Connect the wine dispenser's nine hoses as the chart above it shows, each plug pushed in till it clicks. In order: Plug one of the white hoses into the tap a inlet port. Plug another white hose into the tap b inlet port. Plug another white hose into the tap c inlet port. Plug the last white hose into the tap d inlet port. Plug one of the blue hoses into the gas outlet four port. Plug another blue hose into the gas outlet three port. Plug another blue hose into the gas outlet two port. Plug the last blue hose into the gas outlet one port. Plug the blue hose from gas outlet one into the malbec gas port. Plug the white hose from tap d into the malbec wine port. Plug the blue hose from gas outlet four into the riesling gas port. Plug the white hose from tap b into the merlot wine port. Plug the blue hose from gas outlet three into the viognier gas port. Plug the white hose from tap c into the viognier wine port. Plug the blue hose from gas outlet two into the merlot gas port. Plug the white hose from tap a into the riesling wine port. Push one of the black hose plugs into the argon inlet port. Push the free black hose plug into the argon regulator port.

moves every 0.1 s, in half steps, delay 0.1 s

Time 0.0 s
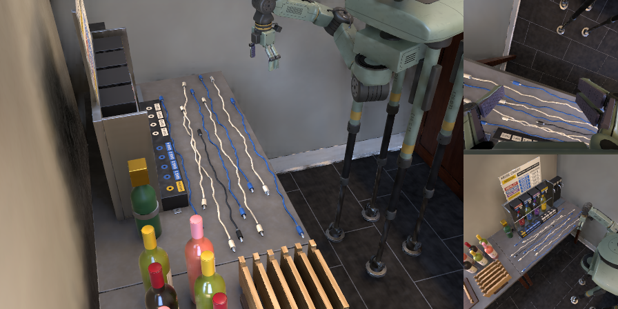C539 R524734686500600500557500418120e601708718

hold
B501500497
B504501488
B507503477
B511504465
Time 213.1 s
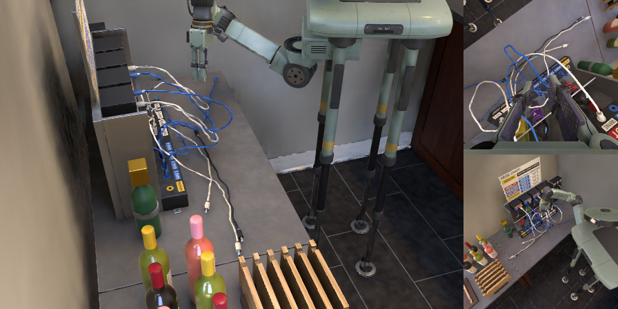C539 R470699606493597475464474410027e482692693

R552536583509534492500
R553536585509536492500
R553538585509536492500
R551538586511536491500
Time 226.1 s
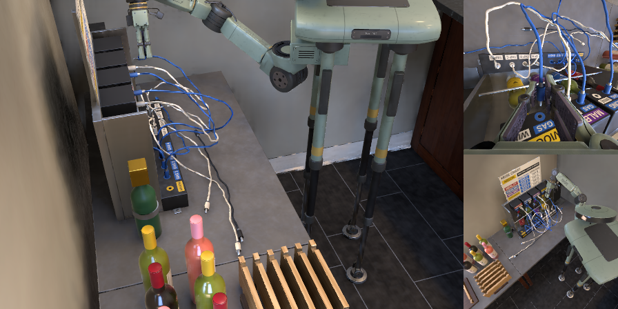C539 R415701648507591460524459412014e480694707

R491498500501500502500
hold
hold
hold
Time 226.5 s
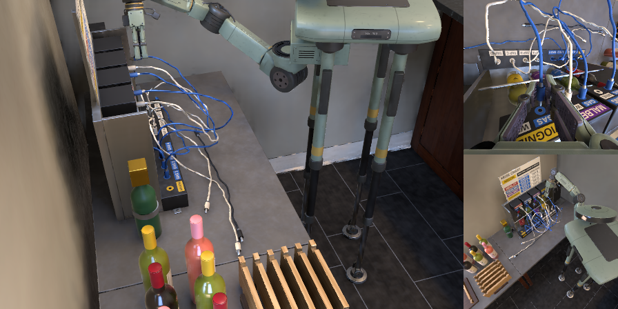C539 R413701648506591460525460412014e478693704

hold
R492500498
R481500495498498501500
R477502492
R478502494
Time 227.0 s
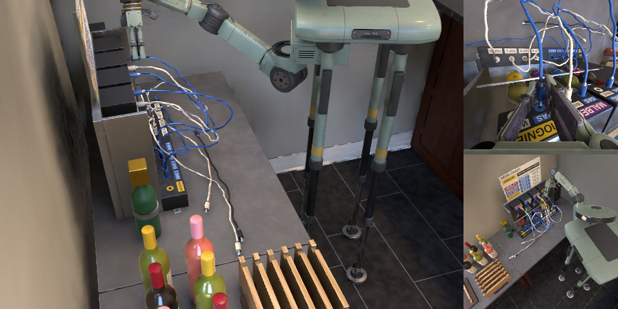C539 R410701647506591459526459412014e476694701

R476500495
R472500491499502503500
R465500490498504508500
R462500489497506511500
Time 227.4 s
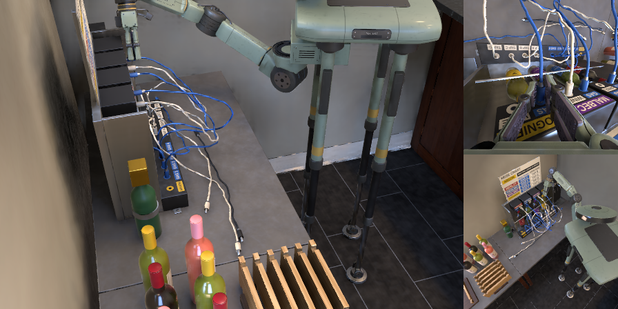C539 R407701646507591460526459412014e474693697

R463500491
R473502492
R489502497497504506500
R503502501498502501500e512496516
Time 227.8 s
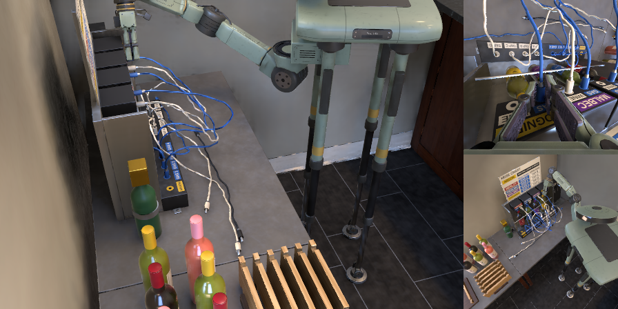C539 R406701646506591460526460412014e474693695

R505502502
hold
R503502498502500499500
hold
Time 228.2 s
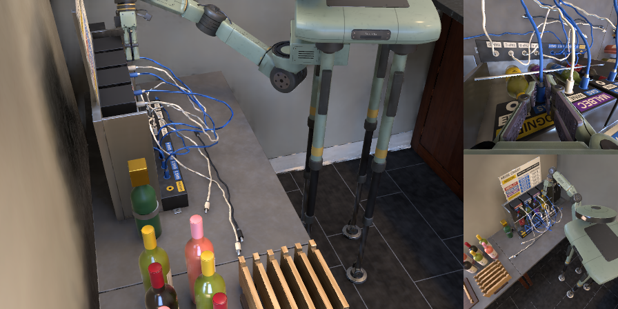C539 R406701646505591459526459412014e475693697

hold
R500500500500500500500
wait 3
R503500501500500500513
hold
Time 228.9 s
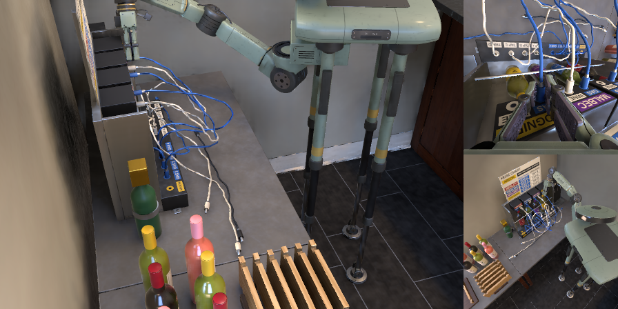C539 R406701646505591459526460412014e475693697

hold
hold
hold
hold
R502492503
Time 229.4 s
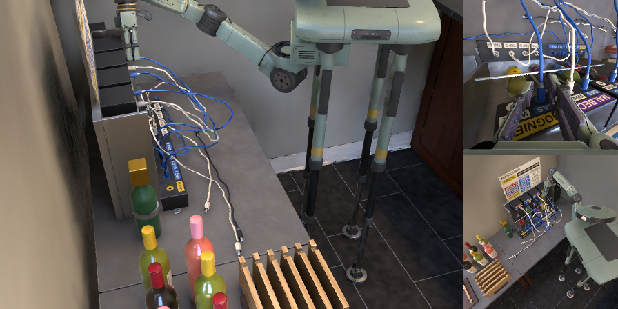C539 R406701646505591459526460412027e475693697

R508474514499500498500
R524458521502498499500
R553452525503492501500
R582458523505484504500e547474549
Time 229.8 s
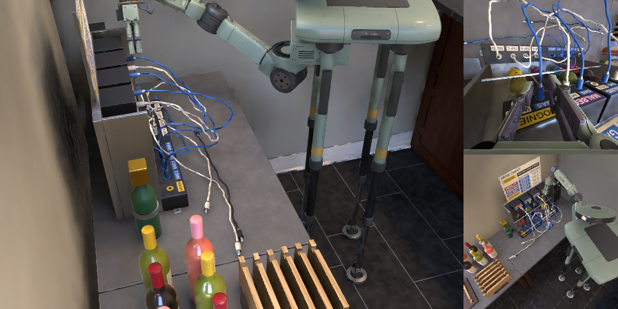C539 R412693650507592460528460413027e478689698

R598472515506476506500e554480563
R606488500507470508500e551492561
R606508484507466508500e541504555
R603522471508466507500e532512544
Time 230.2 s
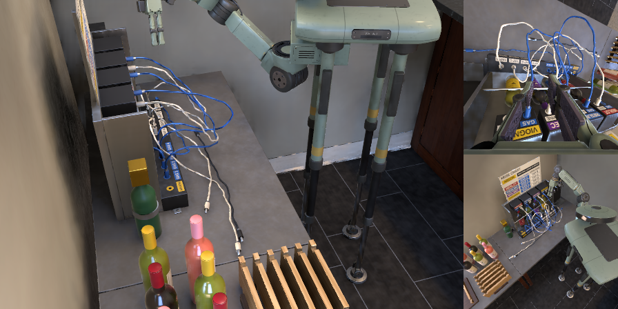C539 R433690650508594466547467418027e489687711

R597532461508466507500e521514532
R594538451507466508500e511516524
R588542448507466508500e501516513
R585544447507466508500e498514508
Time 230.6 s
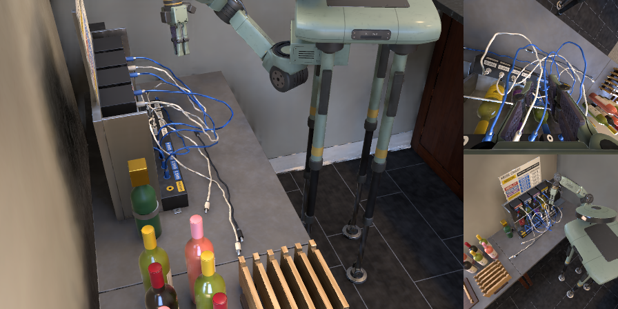C539 R453698641508596474568476431027e492690717

R585546447507466508500e494510501
R588546445507466508500e490506494
R587546443508466507500e485502486
R587546443508466507500e481498479
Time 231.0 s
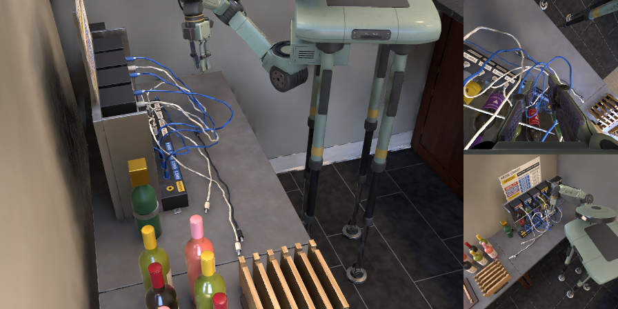C539 R472707629507598483584485448027e490691716

R584546445507466508500e478494473
R587546446507466508500e477488467
R586544444507466508500e464494454
R586544444507466508500e447506436
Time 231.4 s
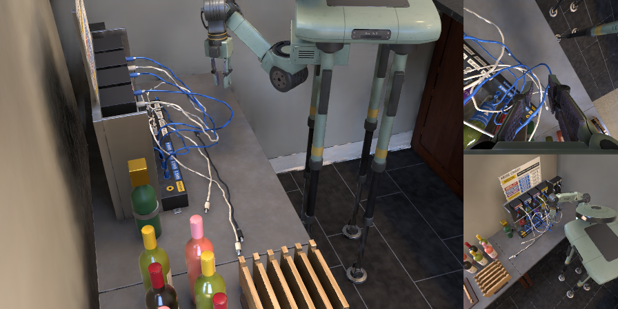C539 R487716619505599489594492467027e487689711

R582544446507468508500e451500426
R575540453506472506500e453502421
R556530466505478504500e459506431
R536520475502484503500e474504450
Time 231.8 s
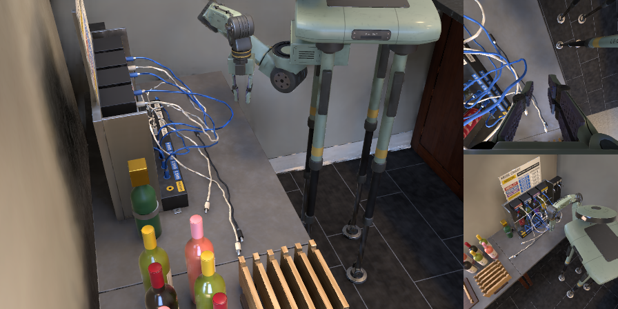C539 R504725609500600495599499488027e477689696

R516510488
hold
hold
hold
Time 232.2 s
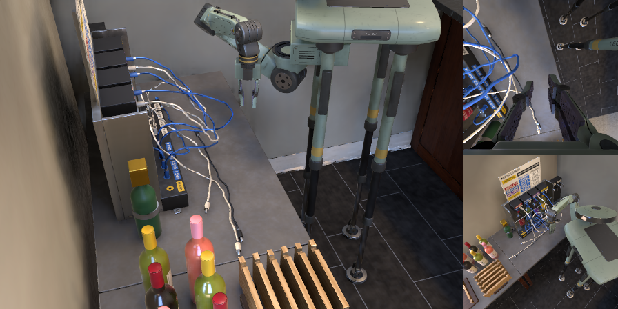C539 R507726607499600496600500493027e474689690

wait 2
R499498498
hold
R499500498
hold
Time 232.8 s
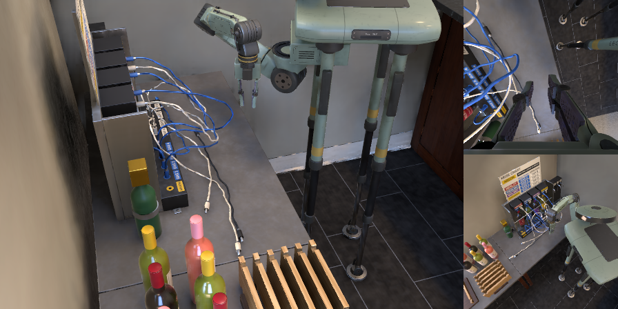C539 R507726606499600496600500493027e474689690

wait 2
B501497500
B501491500
B500484500
B499476500
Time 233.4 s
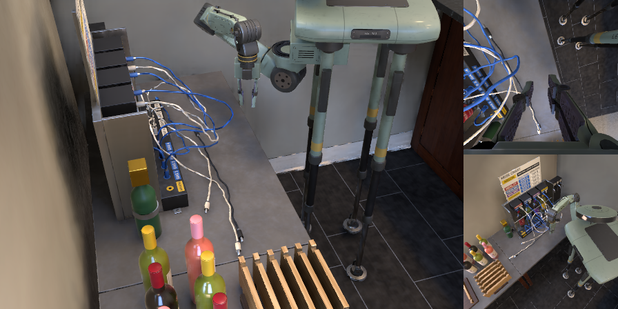C539 R507726610499600496600500493027e474689693

B500470500
B500465500
B500462500
B500461499
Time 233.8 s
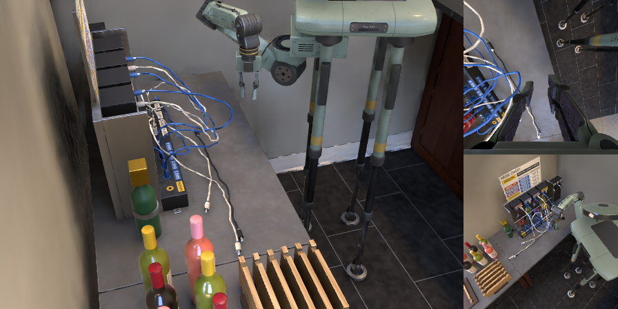C539 R508726622499600496600500493027e475689703

B500460499
B500462500
B500464500
B500468500
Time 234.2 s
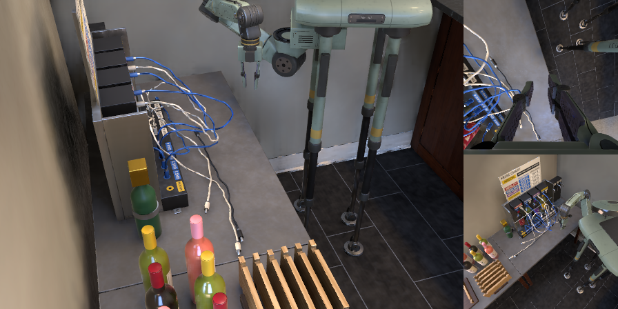C539 R510726639499600495600500493027e477689720

B500473500
B500479500
B500486500
B500494500
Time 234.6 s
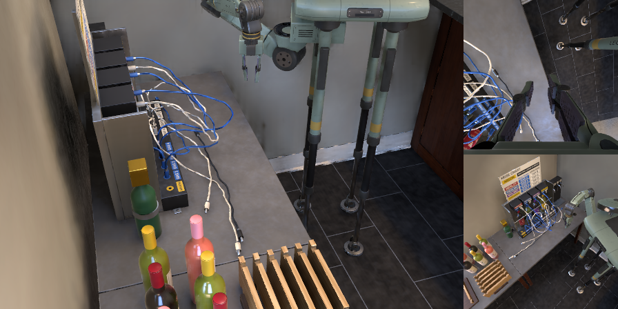C539 R511726650499600495600500493027e478689732

hold
hold
hold
hold
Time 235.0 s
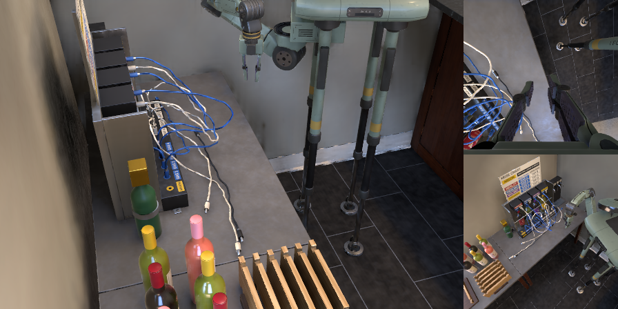C539 R511726650499600495600500493027e478689734

hold
R492506477500500500525e487504477
R482512453e469520446
R473520428e467518426
R467524410e478504421
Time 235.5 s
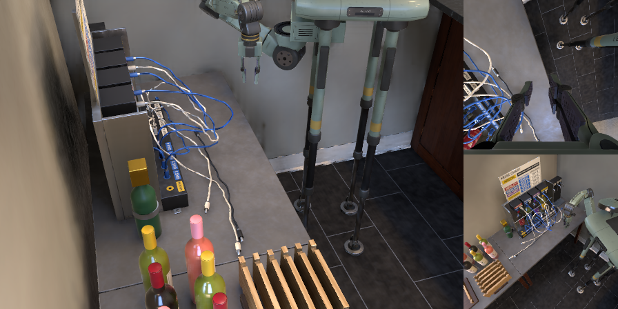C539 R510727646500600496600500493033e475691728

R464526401e486494418
R462526400e479516411
R462526400e476534405
R463528399
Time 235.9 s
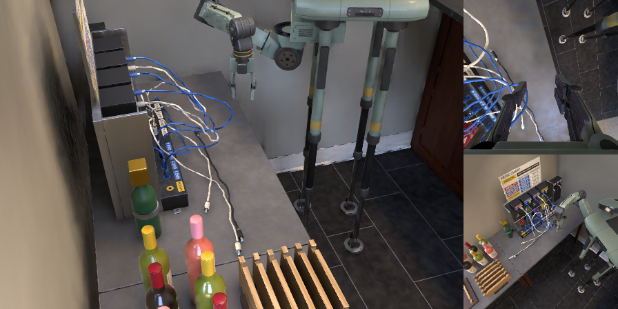C539 R501733623500600496600500493052e469694705

R462528397
R462526400
R461526398e506514418
R461528395e513514417
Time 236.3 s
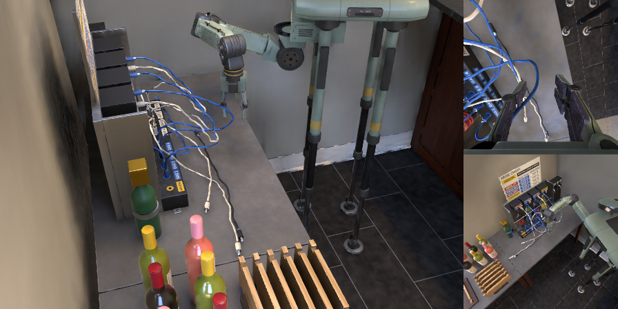C539 R494739604500600496600500493052e469698691

R462526397e517516417
R462526400e520520417
R461526398e525522414
R462526400e533522412
